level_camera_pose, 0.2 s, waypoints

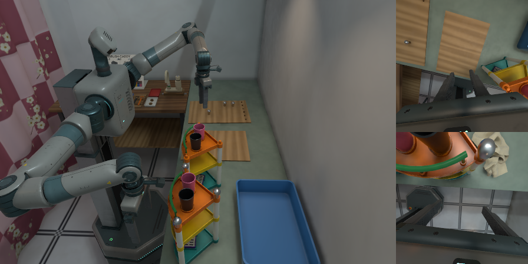R -212 775 546, 0 100 0, -14 0 -99, 128. L 13 715 1259, -1 100 0, 34 0 -94, 46. Base. Camera 1031, -1 59 81, 100 2 0
R447694387500600500486500401128 L503679565499600500534500406046 B500500500

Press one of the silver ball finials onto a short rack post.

L505684583499600500530500405046
